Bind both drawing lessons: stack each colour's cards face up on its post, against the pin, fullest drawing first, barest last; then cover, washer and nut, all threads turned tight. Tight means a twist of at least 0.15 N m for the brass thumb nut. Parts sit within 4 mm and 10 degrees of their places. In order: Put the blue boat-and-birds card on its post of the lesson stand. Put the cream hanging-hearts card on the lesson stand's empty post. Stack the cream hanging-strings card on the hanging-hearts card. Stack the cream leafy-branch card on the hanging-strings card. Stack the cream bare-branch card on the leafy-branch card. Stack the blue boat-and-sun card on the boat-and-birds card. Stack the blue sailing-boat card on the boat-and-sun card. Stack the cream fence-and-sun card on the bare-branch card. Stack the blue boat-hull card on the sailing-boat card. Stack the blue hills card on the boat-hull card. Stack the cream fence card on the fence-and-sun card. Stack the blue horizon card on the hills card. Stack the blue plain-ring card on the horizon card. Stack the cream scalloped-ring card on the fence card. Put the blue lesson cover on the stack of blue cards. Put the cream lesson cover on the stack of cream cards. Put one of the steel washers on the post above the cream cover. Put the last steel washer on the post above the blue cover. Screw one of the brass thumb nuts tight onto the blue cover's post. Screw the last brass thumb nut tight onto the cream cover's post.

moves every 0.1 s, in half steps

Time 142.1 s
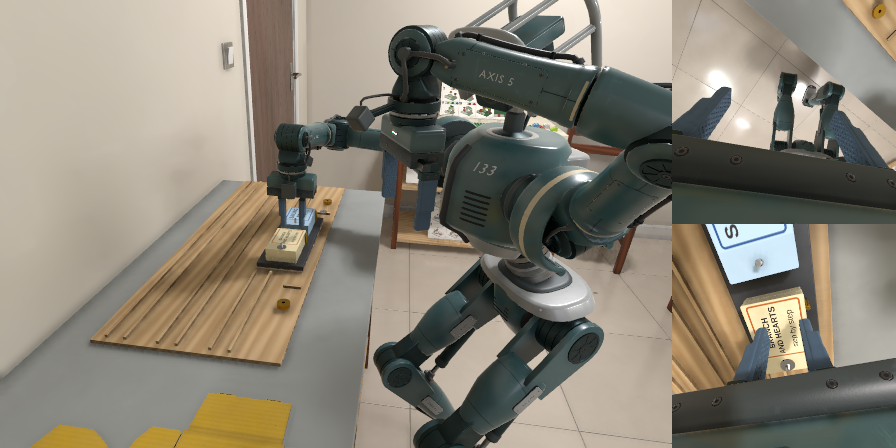C526 R476621495499600500599501488034e501580562 L528567398500600500472500596110e591528359

R528500600
R529502602
R527504603
R526504601
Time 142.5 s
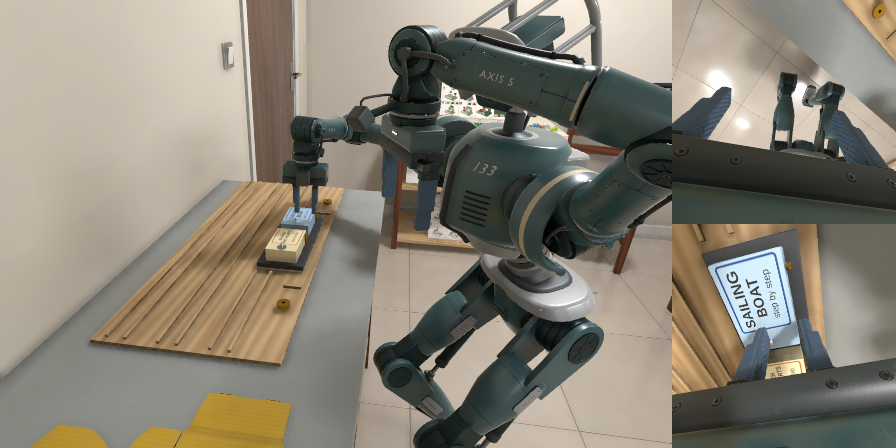C526 R482621517499600500599501488034e515580580 L528567398500600500472500596110e591528359

R528506600
R528510600
R528512600
R526518595
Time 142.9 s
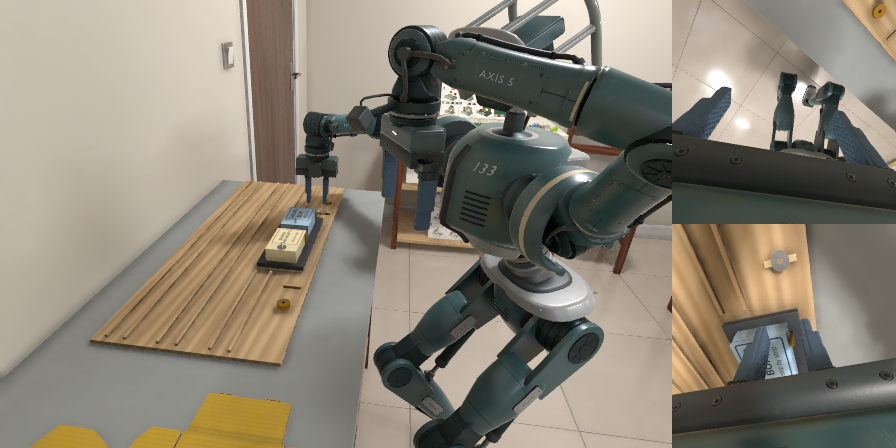C526 R489623539499600500599501488034e534579595 L528567398500600500472500596110e591528359

R524524587
R517528564
R509532537500502500500
R504526516
